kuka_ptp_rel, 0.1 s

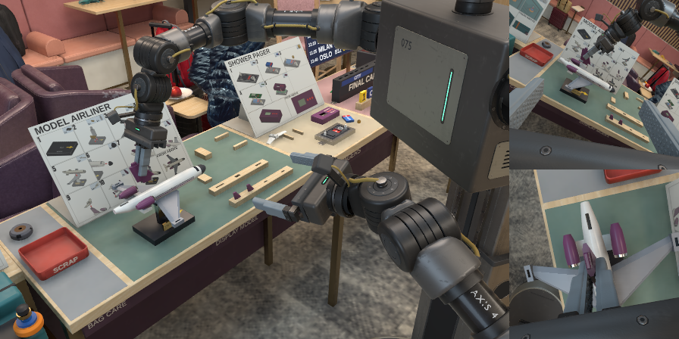R joints 91 39 -99 73 -62 2 -85, 675 -321 201, 28 18 -94, 51 -86 -1, 6. L joints 35 42 -42 143 -34 -32 -87, 440 54 346, 52 -84 -19, -78 -55 30, 110. Torso joints 878. Base. Camera 667 704 787, -23 -82 -52, -96 29 -3

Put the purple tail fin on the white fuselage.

R: PTP_REL {A1 -0.61, A2 -2.42, A3 -0.50, A4 -4.16, A5 0.69, A6 1.13, A7 -1.29}
R: GRIP(0.4)
L: PTP_REL {A1 0.11, A2 -0.12, A3 -0.09, A4 0.09, A5 -0.10, A6 -0.22, A7 0.09}
